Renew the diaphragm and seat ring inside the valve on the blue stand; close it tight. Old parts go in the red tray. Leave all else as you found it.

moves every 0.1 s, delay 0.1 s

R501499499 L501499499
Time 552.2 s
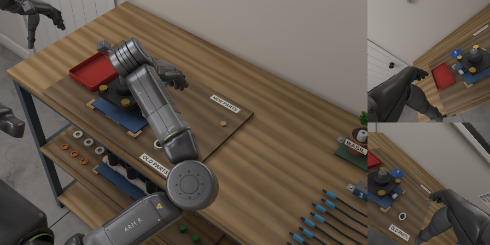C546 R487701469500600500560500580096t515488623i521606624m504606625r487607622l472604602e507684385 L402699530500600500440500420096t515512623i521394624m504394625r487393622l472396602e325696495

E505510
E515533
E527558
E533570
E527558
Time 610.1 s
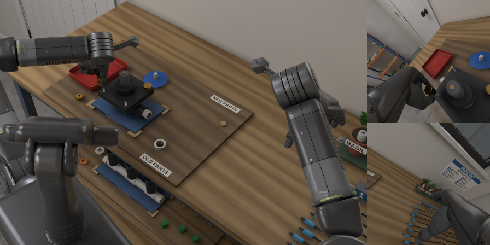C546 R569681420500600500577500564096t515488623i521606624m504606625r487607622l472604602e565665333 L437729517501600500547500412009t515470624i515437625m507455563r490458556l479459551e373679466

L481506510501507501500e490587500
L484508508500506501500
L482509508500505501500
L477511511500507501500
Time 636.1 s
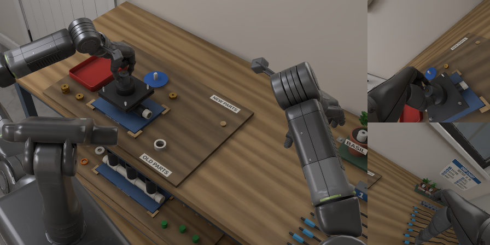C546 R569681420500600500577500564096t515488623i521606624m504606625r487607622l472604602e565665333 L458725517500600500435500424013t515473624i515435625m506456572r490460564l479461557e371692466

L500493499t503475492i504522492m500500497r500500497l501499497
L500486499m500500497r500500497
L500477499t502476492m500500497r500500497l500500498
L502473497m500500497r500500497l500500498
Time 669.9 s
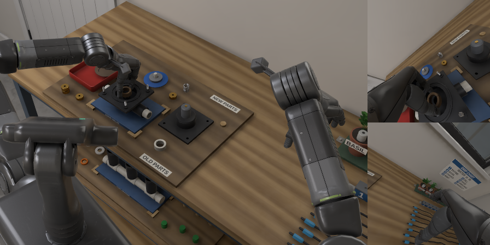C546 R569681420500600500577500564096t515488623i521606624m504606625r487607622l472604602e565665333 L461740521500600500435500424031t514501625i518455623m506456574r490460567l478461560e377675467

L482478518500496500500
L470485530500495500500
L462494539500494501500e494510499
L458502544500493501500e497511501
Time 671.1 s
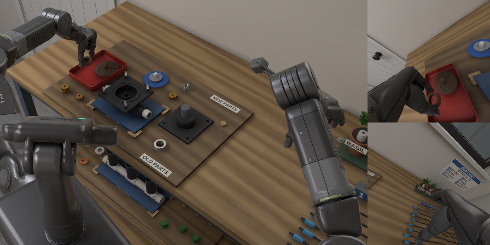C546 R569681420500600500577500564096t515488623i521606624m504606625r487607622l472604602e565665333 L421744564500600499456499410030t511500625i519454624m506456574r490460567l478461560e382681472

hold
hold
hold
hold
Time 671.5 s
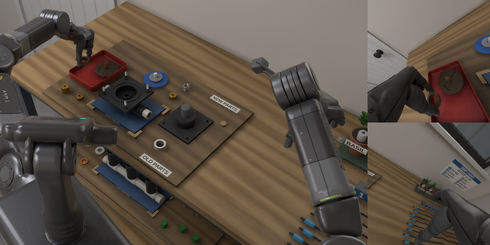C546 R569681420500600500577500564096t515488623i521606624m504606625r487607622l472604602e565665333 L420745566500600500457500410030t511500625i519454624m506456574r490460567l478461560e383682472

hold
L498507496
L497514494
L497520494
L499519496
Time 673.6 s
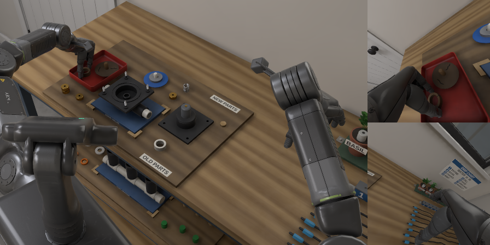C546 R569681420500600500577500564096t515488623i521606624m504606625r487607622l472604602e565665333 L419756564500600500457500410034t517505625i518456623m506456574r490460567l478461560e383685473

L500489498t497498499
L500480498t496494498
L500475498t495490498
L500478498t497491499
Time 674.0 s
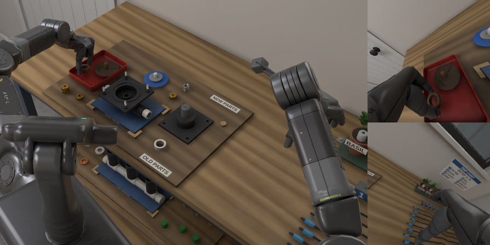C546 R569681420500600500577500564096t515488623i521606624m504606625r487607622l472604602e565665333 L419751564500600500457500410032t513502624i518455624m506456574r490460567l478461560e382684472

L500486498t500497501
Lt503507501
hold
Lt504503501
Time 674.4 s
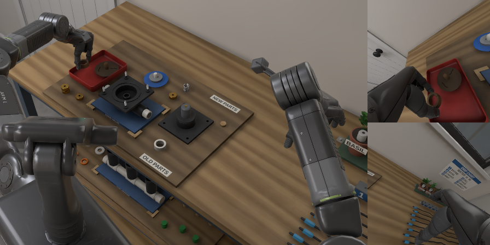C546 R569681420500600500577500564096t515488623i521606624m504606625r487607622l472604602e565665333 L419747564500600500457500410034t514505624i518456623m506456574r490460567l478461560e381683471

hold
Lt501498500
L500497498t500499500i500498501
Lt500501500i499484505
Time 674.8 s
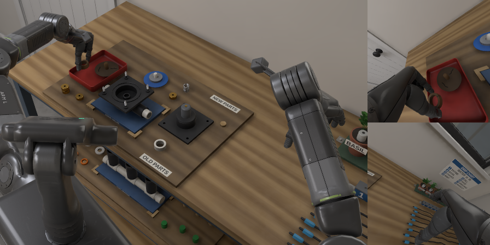C546 R569681420500600500577500564096t515488623i521606624m504606625r487607622l472604602e565665333 L419747564500600500457500410034t516505624i519456623m506456574r490460567l478461560e381683471

Lt499504500i497462506
Lt499506499i497448501
Lt500505499i498454496r500500499l501500499
Lt500503499
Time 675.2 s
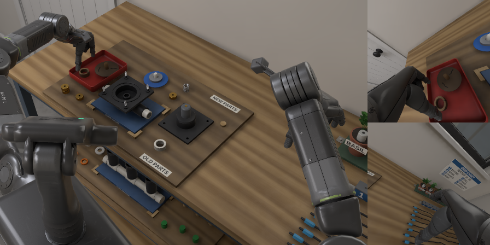C546 R569681420500600500577500564096t515488623i521606624m504606625r487607622l472604602e565665333 L419747564500600500457500410061t515510624i516412628m506456574r490460567l478461560e381683471

hold
hold
hold
L504485493t500491501i500505501
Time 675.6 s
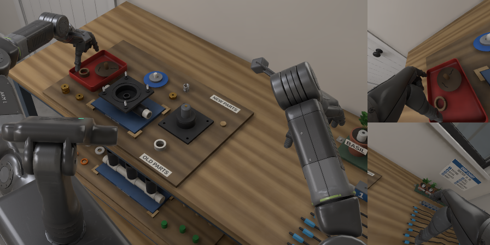C546 R569681420500600500577500564096t515488623i521606624m504606625r487607622l472604602e565665333 L419747564500600500457500410072t515512623i515394624m506456574r490460566l478461560e381683471

L509472486500501500500t500485502i500511502
L519464473500503500500t500485501i500511501e478505487
L525468462500503500500t500489500i500512500e474519486
L531474454500504500500t500490500i500512500e478535489
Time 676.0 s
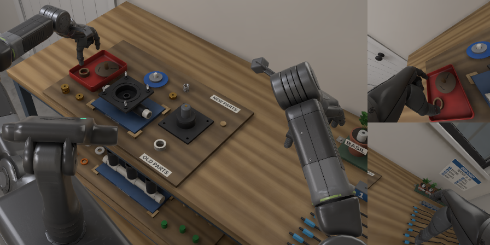C546 R569681420500600500577500564096t515488623i521606624m504606625r487607622l472604602e565665333 L424737558500600500455500411051t515497625i515406625m506456574r490460566l478461560e377682469

L535480451500504500500t500489500i500512500
L537486450500504500500t500495500i500511500
L536489450500504500500t500497500i500505500
L535492449499504501500t500498500i500503500
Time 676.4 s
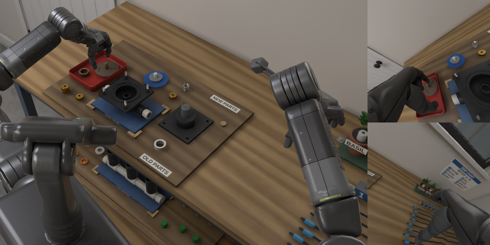C546 R569681420500600500577500564096t515488623i521606624m504606625r487607622l472604602e565665333 L438730540500600501451501413033t515487625i515421625m506456574r490460566l478461560e370699466

L535494449499504501500
L536497449499504500500t500501500
L537499449499504500500t500492499i500510499m500500499r500500499l501499499
L537501449500504499500t500498500i499500500m501500500r501500500l501500500e500456501
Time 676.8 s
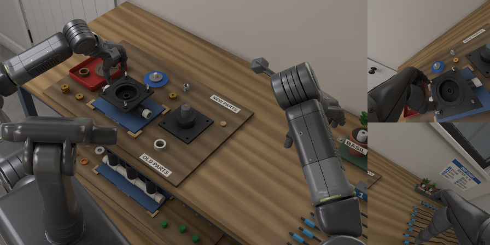C546 R569681420500600500577500564096t515488623i521606624m504606625r487607622l472604602e565665333 L454729517499600500445500416029t515484625i515425625m506456574r490460566l479461559e371698466

L535502450500504500500m500500501e506447501
L535506450499504500500m500500501r500500501e514447502
L536508450499504500500
L536511451499504499500
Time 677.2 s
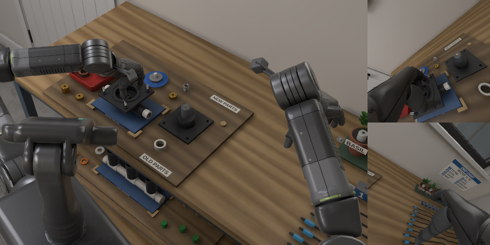C546 R569681420500600500577500564096t515488623i521606624m504606625r487607622l472604602e565665333 L466730500499600501442500419029t515483625i515423625m506457575r490460566l479461560e373681466

L536515452499504499500
L533522455500504499500
L530528458500504499500
L521530469
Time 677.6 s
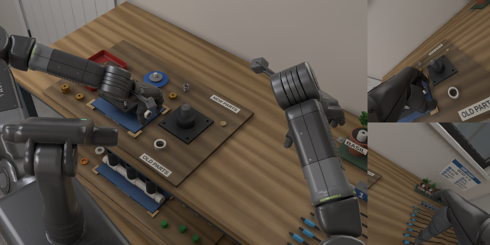C546 R569681420500600500577500564096t515488623i521606624m504606625r487607622l472604602e565665333 L480738482499600501437500422029t515483625i515423625m506457575r490460566l479461560e388664469

L513528481499502499500
L505518492
hold
hold
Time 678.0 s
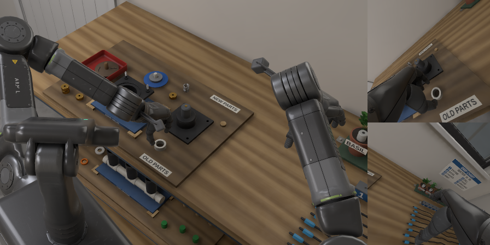C546 R569681420500600500577500564096t515488623i521606624m504606625r487607622l472604602e565665333 L485748476500600500436500423029t515483625i515423625m506457575r490460566l479461560e400663472

hold
hold
L501509499
L501518500
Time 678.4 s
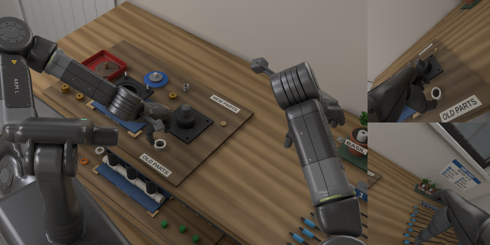C546 R569681420500600500577500564096t515488623i521606624m504606625r487607622l472604602e565665333 L485748476500600500436500423029t515483625i515423625m506457575r490460566l479461560e400663472

L500521500
L500516500
L500509498
hold
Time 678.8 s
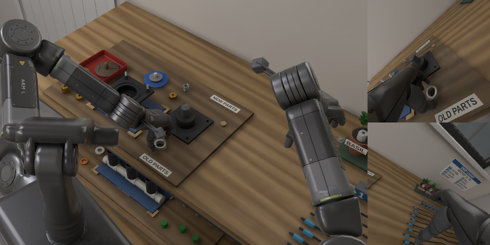C546 R569681420500600500577500564096t515488623i521606624m504606625r487607622l472604602e565665333 L485756476500600500436500423029t515483625i515423625m506457575r490460566l479461560e403666475

hold
L499498499
hold
Lt500493500i500505500
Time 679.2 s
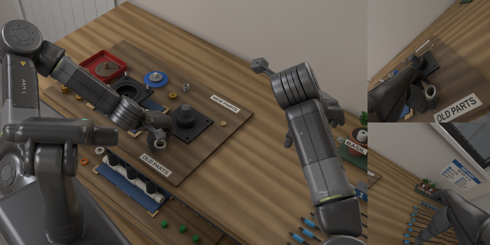C546 R569681420500600500577500564096t515488623i521606624m504606625r487607622l472604602e565665333 L485756476500600500436500423029t515483625i515423625m506457575r490460566l479461560e403667475

L500499499
Lt500493500i500505500
Lt500494500i500505500
Lt500495500i500505500
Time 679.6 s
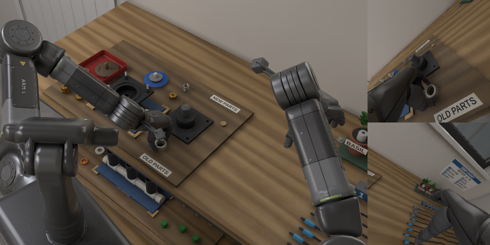C546 R569681420500600500577500564096t515488623i521606624m504606625r487607622l472604602e565665333 L485756476500600500436500423019t515476625i515428626m506457575r490460566l479461560e403667475

Lt500498499i500502499
Lt500494498i501507498m500500498r500500498l500499499
Lt500493498i501508499m500500497r500500497l500500497
L500496499i501507499m500500497r500500497
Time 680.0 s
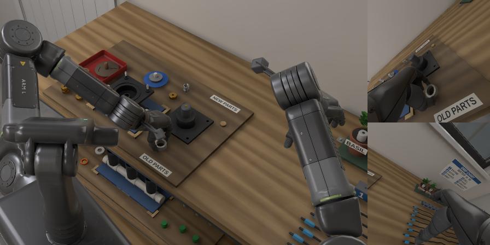C546 R569681420500600500577500564096t515488623i521606624m504606625r487607622l472604602e565665333 L485756476500600500436500423018t515475624i515429625m506457574r490460565l479461559e403667475

L500491499t501493499m500500497r500500497l501500497
L497483504m500500497r500500497
L491473512m500500497r500500497l501499498
L484466523m500500497r500500497l500500498
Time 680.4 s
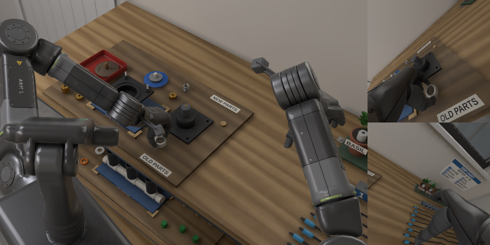C546 R569681420500600500577500564096t515488623i521606624m504606625r487607622l472604602e565665333 L484750478500600500436500423018t515475625i515429625m506456569r490460561l479461555e399665473

L477462532
L474464537m500500497r500499498l500499498
L472467540e459521488
L471471542501500501500e466527491
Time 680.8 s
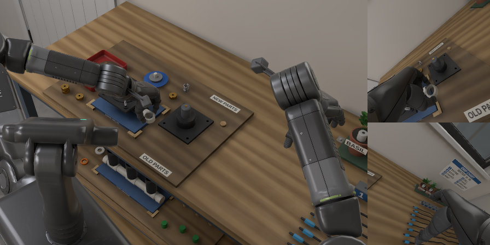C546 R569681420500600500577500564096t515488623i521606624m504606625r487607622l472604602e565665333 L474736492501600500436500423018t515475625i515429625m506456566r490459558l479460553e381669467

L470474544m500499499r499499499l500499499e471532493
L470481543
L470491542
L475503535
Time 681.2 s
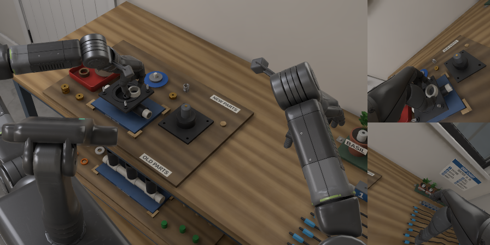C546 R569681420500600500577500564096t515488623i521606624m504606625r487607622l472604602e565665333 L463729508500600500436500423018t515475625i515429625m506456565r490459558l479459552e373679465

L484516523e497541502
L493517510e501532503
L498510503e500518501
Le500505500
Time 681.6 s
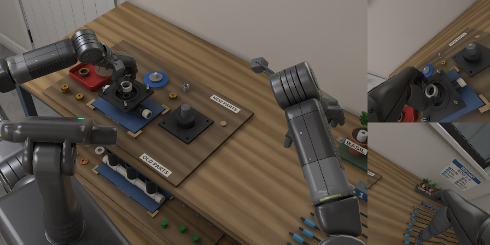C546 R569681420500600500577500564096t515488623i521606624m504606625r487607622l472604602e565665333 L458734517500600500436500423018t515475625i515429625m506456565r490459558l478459552e370695466

hold
L500499498
hold
hold
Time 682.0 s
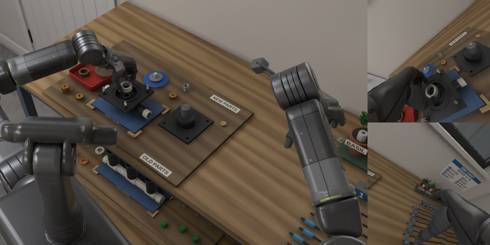C546 R569681420500600500577500564096t515488623i521606624m504606625r487607622l472604602e565665333 L458735517500600501436500423018t515475625i515429625m506456565r490459558l478459552e371697466

L499503499e500509500
L498508498
L498513498
L499513499
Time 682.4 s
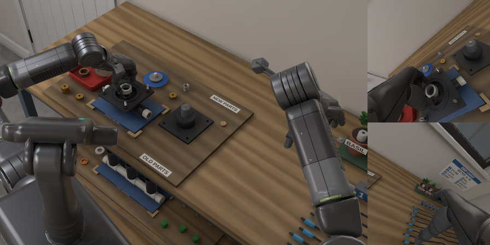C546 R569681420500600500577500564096t515488623i521606624m504606625r487607622l472604602e565665333 L457737517500600500436500423018t515475625i515429625m506456565r490459558l478459552e371700466

L499514499500500500500
L500514498
L500509498
L500503499
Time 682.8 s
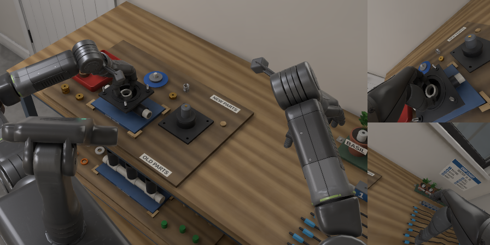C546 R569681420500600500577500564096t515488623i521606624m504606625r487607622l472604602e565665333 L457743517500600500436500423018t515474625i515429625m506456565r490459558l478459552e371706465

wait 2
Lt501495499i500505499r500499500
Lt500498500i500502500
Lt500501500i500499500r500501500
Lt500502500i500498500r500501500
Lt500503500i500497500
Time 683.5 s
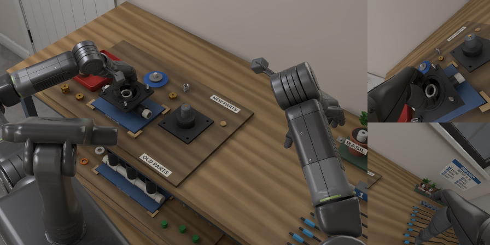C546 R569681420500600500577500564096t515488623i521606624m504606625r487607622l472604602e565665333 L457743517500600500436500423018t515474625i515429625m506456565r490459558l478459552e371707465

Lt500504500i500496500
Lt500505500
Li500495500
Lt500506500i500494500
Lt500507500i500493500
Lt500508501
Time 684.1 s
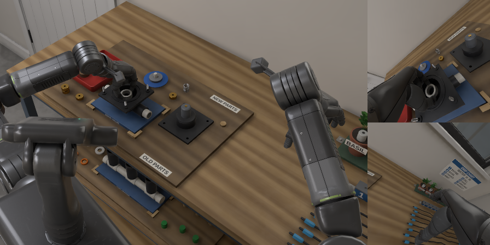C546 R569681420500600500577500564096t515488623i521606624m504606625r487607622l472604602e565665333 L457743517500600501436500423018t516474624i515429625m506456565r490459558l478459552e371707465

Lt499509501i499492500
L500500498t499510501i499491500
L500497498t499510501i499490501
L500493498t499511501i499489501
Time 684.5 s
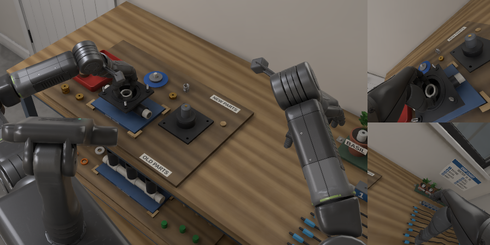C546 R569681420500600500577500564096t515488623i521606624m504606625r487607622l472604602e565665333 L457743517500600501436500423018t515475624i515428625m506456565r490459558l478459552e371707465

L500487499t500512501i500489501
L501483500t500511501
L504483504e499447504
L506486509t500503500i500499500m500501510r500501508l500502508e504425502
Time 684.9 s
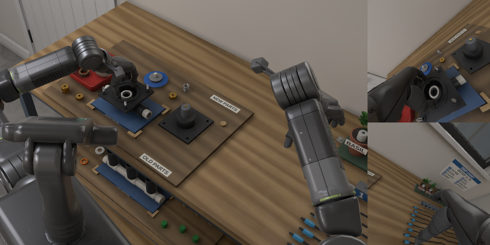C546 R569681420500600500577500564096t515488623i521606624m504606625r487607622l472604602e565665333 L457739517500600500436500423033t515484625i515419626m506456565r490459558l478459552e371704465

L507487513t500496500i500504500e513431503
L514490522t500494500e527446507
L522494535i500505500
L529499544500500500500i500505500
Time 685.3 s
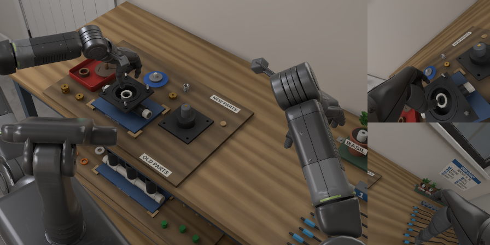C546 R569681420500600500577500564096t515488623i521606624m504606625r487607622l472604602e565665333 L461735524499600500436500423028t515482625i515422626m506457574r490460565l478461560e375678467

L531504546t501489497i501511498m500500499l501500499
L530509544t500499500i500501500l501500500
L527514542t500502500i500499500m499500500
L521518534501500499500i499497501m500500501
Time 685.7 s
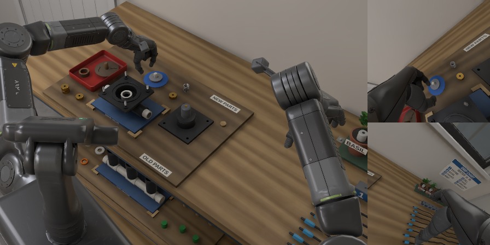C546 R569681420500600500577500564096t515488623i521606624m504606625r487607622l472604602e565665333 L474738544499600499436499423021t515478624i516427625m506457574r490460566l479461560e402669476

L513520523
L505514511
L501506503
hold
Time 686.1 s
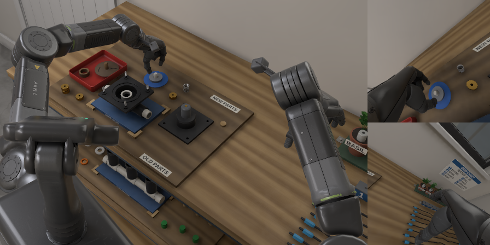C546 R569681420500600500577500564096t515488623i521606624m504606625r487607622l472604602e565665333 L478745551499600499436499424024t515480624i515426626m506457574r490460566l479461560e410674478

hold
hold
L500508499
L500517499
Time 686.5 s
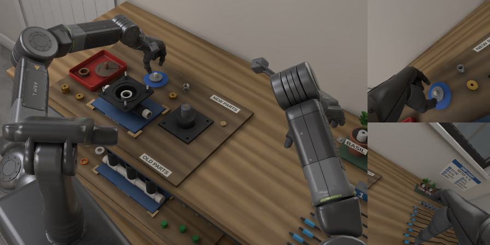C546 R569681420500600500577500564096t515488623i521606624m504606625r487607622l472604602e565665333 L478745551500600500436500423024t515480624i515426626m506457574r490460566l479461560e410674478

L499520499
L499514499
L500507499
L500501498
